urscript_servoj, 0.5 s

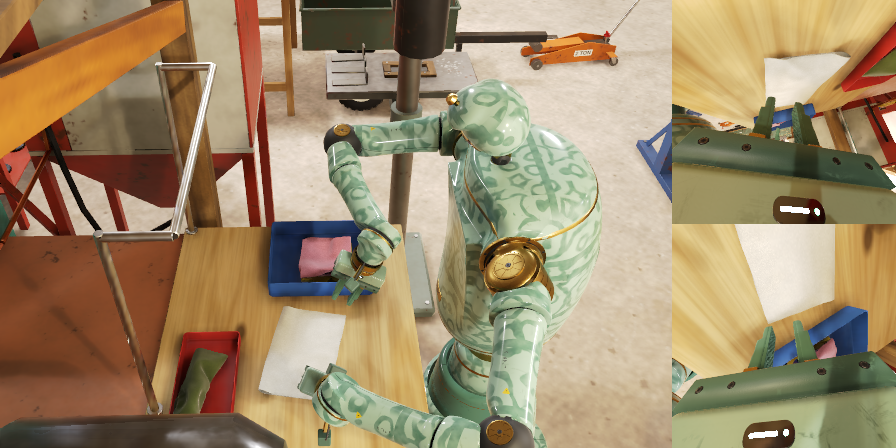R joints 95 3 -102 113 101 -111 69, 379 33 84, 36 -6 -93, 92 -17 36, 27. L joints 66 79 -76 112 134 -58 100, 425 270 92, 15 -68 -72, 91 -19 37, 25. Torso joints 331. Base. Camera 403 1072 1235, -1 -75 -66, -100 1 0
servoj([1.6558, 0.0513, -1.7756, 1.9696, 1.7655, -1.9421, 1.2021]) # right
rq_move(193) # right
servoj([1.1605, 1.3730, -1.3293, 1.9477, 2.3300, -1.0103, 1.7449]) # left
rq_move(197) # left
set_torso([0.331])
set_base([0.000, 0.000, 0.0000])

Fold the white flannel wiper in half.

servoj([1.5801, 0.1267, -1.6506, 1.8267, 1.7352, -1.8759, 0.6664]) # right
rq_move(187) # right
servoj([1.2250, 1.3068, -1.3247, 2.0208, 2.2182, -1.2066, 1.7707]) # left
rq_move(188) # left
set_base([0.000, 0.000, 0.0001])
